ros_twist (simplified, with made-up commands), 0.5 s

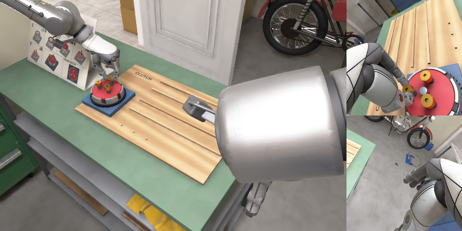R 535 -318 304, 0 0 -100, 100 0 0, 104, tips 9 -10 133, 25 112 135, 7 113 135, -11 113 131. L 599 332 95, 1 1 -100, -64 77 0, 5, tips 16 -36 134, 17 -65 135, 7 -49 68, -12 -46 60. Camera 283 -391 659, 45 55 -71, 76 -65 -2

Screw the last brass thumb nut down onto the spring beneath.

right_twist: {linear: {x: 0.001, y: 0.000, z: 0.000}, angular: {x: 0.00, y: 0.00, z: 0.00}}
right_gripper: {position: 0.104}
right_thumb: {thumb_x: 0.000, thumb_y: 0.000, thumb_z: 0.000}
right_index: {index_x: 0.000, index_y: 0.000, index_z: 0.000}
right_middle: {middle_x: 0.000, middle_y: 0.000, middle_z: 0.000}
right_ring: {ring_x: 0.000, ring_y: 0.000, ring_z: 0.000}
left_twist: {linear: {x: -0.001, y: -0.002, z: 0.000}, angular: {x: 0.00, y: 0.02, z: -1.44}}
left_gripper: {position: 0.000}
left_thumb: {thumb_x: -0.001, thumb_y: 0.010, thumb_z: 0.005}
left_index: {index_x: -0.001, index_y: -0.009, index_z: 0.004}
left_middle: {middle_x: 0.000, middle_y: 0.000, middle_z: 0.000}
left_ring: {ring_x: 0.000, ring_y: 0.000, ring_z: 0.000}
